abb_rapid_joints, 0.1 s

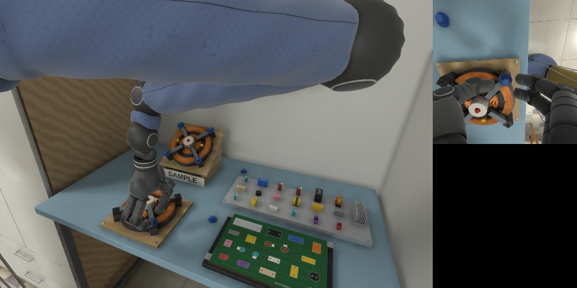R joints 90 46 -118 137 -71 -21 -4, 457 -244 70, 0 2 -100, -100 -4 0, 35, tips 0 -30 158, 15 28 160, -15 27 160. Torso joints 843. Base. Camera 87 -697 583, 76 48 -44, 54 -84 1
MoveAbsJ [89.5,45.6,-118.3,137.1,-70.5,-21.1,-4.2], vmax, fine, tool0;
g_MoveTo 34.6;
Set_thumb [0.0,-29.6,158.4];
Set_index [15.2,27.7,160.0];
Set_middle [-15.2,27.4,160.3];
Set_torso [842.9];
Set_base [0.0,0.0,0.0];

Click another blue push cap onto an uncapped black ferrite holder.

MoveAbsJ [90.6,45.6,-118.2,137.7,-70.9,-20.2,-3.5], vmax, fine, tool0;
g_MoveTo 34.9;
Set_thumb [0.0,-29.8,158.4];
Set_index [15.2,28.3,160.0];
Set_middle [-15.2,27.5,160.2];
Set_base [0.0,0.1,0.0];
